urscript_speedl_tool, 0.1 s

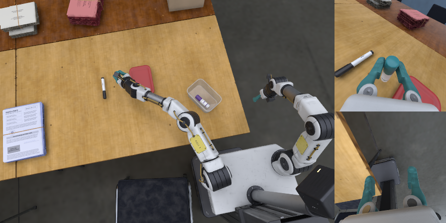R 500 1179 419, 0 100 0, 98 0 19, 72. L -292 1159 553, -62 42 66, 73 0 68, 22. Camera 1264, -1 96 28, 100 2 0

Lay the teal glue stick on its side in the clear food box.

speedl(in_tool([0.000, 0.000, 0.000, 0.00, 0.00, 0.00]), a=5) # right
rq_move(0) # right
speedl(in_tool([-0.033, 0.123, -0.185, -0.02, -0.66, 0.00]), a=5) # left
rq_move(211) # left
